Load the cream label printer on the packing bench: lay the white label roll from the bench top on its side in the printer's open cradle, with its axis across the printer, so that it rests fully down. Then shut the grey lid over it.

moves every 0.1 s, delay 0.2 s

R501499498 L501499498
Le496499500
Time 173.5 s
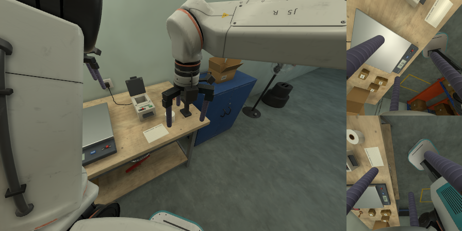C545 R509579321500600500596500471116e592515269 L407574366500600500596500471116e467500287

Le491496497
Le488494495
Le487494494
L504501499500499500500
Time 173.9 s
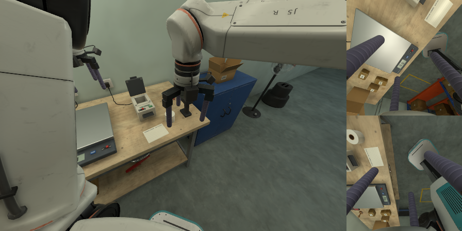C545 R509579321500600499596500471116e592515269 L407574366500600500596500471116e465499286

L509504501500498500500
L519512505500496500500
L528518507500494500500
L536523509501492500500
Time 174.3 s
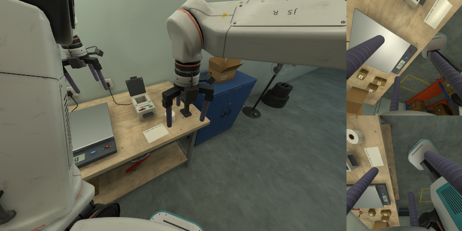C545 R509578321500600500596500471116e593515269 L409575366501600500596499472116e463497285

L541527510501490500500
L543528511500490500500
L543528511500490500500
L543529511500490500500e511508506
